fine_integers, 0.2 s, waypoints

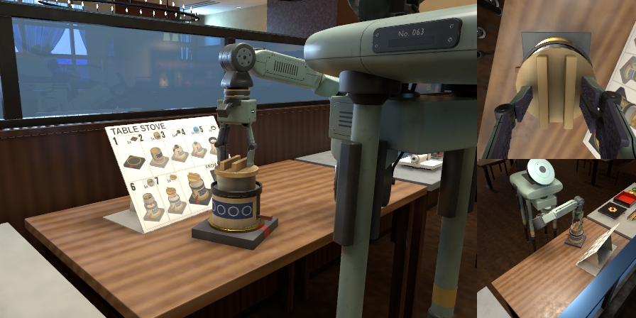R 498 151 196, 0 0 -100, 81 58 0, 63. Base. Camera -339 613 396, 85 -48 -21, -49 -87 0
49781,15141,19586,-14401,-27910,-63,6259,0,0,0

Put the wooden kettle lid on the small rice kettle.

49781,15141,20387,-14400,-27928,-42,6619,-8,12,1
